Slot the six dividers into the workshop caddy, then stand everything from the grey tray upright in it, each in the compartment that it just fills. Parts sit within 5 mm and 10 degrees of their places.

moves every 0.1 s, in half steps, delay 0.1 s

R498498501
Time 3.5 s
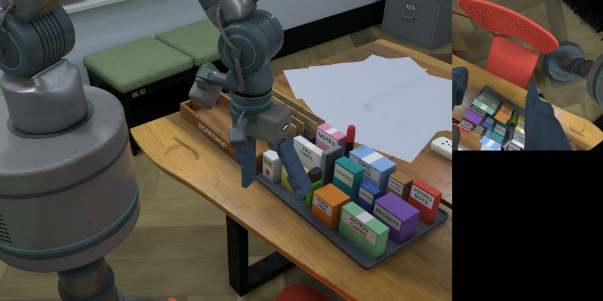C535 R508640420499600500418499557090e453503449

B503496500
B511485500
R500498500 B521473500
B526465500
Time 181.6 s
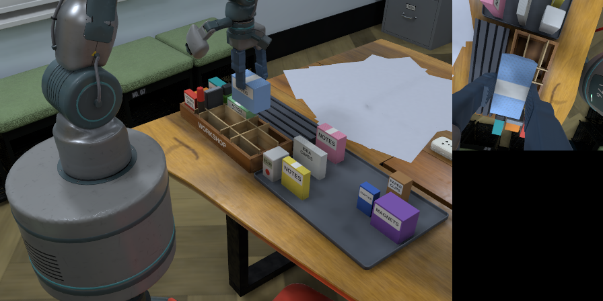C535 R504659544500600499417499444052e455526499

R429542550
R447552536
R469550521
R486540509
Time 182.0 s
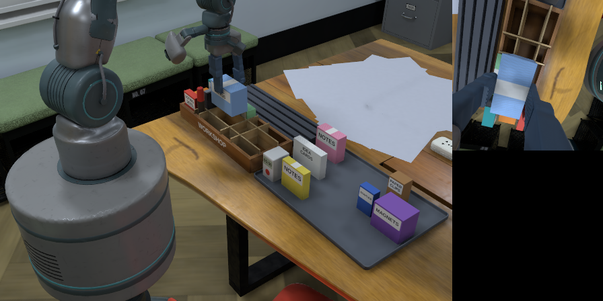C535 R491668553500600498417499444052e453528507

R497520503
hold
R497498499
hold
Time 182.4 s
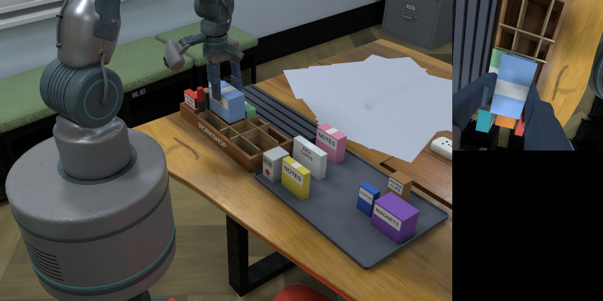C535 R490672554499600499417499444052e455530511

hold
R499500498
R499504498
R499506498
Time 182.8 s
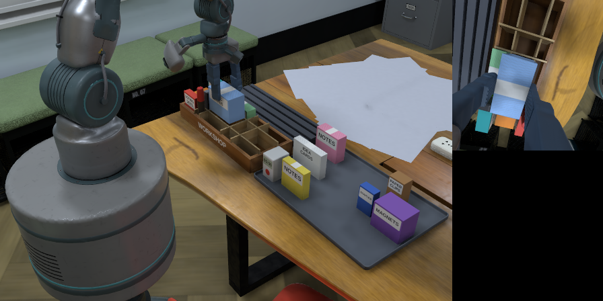C535 R490673554499600499417499444052e455531512

R498508501
R498508501
R499508498
R499508498
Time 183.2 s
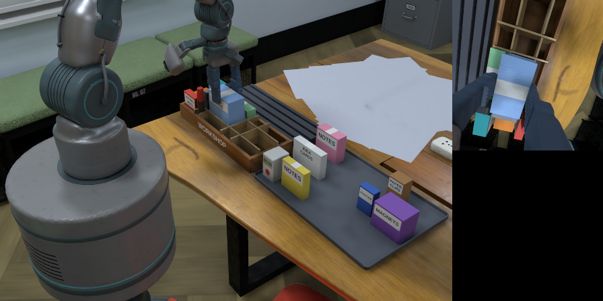C535 R490675554499600499417499444052e456532513

R499508498
R497508499
R499508498
R499508498
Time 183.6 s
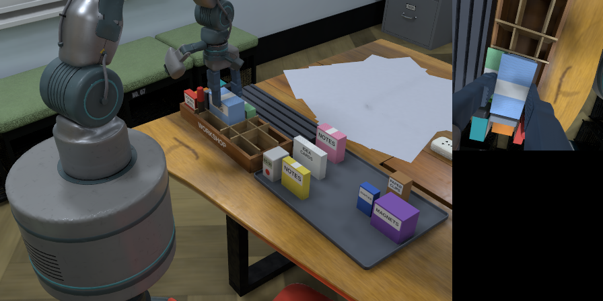C535 R490678554499600499417499444052e457533514

R499506498
R497506499
R497506499
R499506498
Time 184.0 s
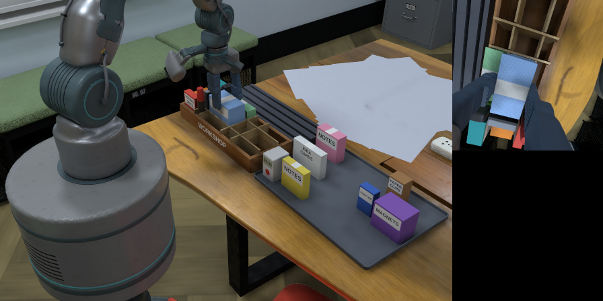C535 R490680554499600499417499444052e459534516

R499506498
R499506498
R497506499
R497506499
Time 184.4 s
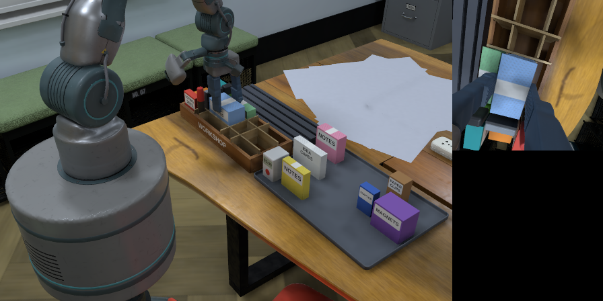C535 R490682554499600499417499444052e460535517

R499506498
R500506500
hold
hold
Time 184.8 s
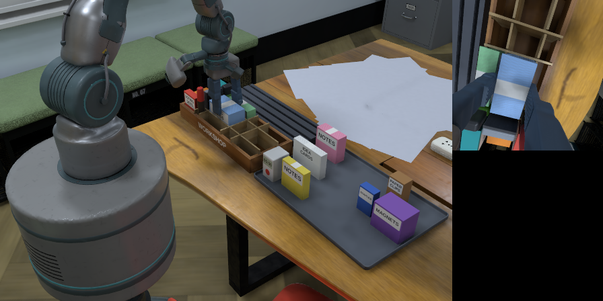C535 R490684554500600499417499444052e461536518

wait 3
R499496498
hold
hold
R499498498500500500510
R499498498500500500506
hold
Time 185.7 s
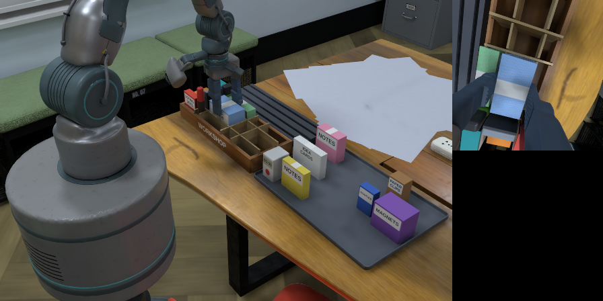C535 R490684554499600499417499444054e461536518

hold
hold
hold
R499486498
R499470496
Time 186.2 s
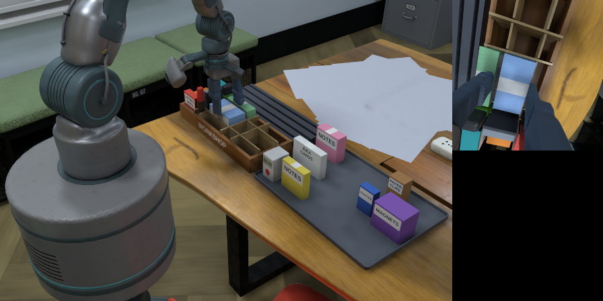C535 R490684554499600499417499444059e461536518

R503450490
R511438483
R529440473
R546450461500500500474
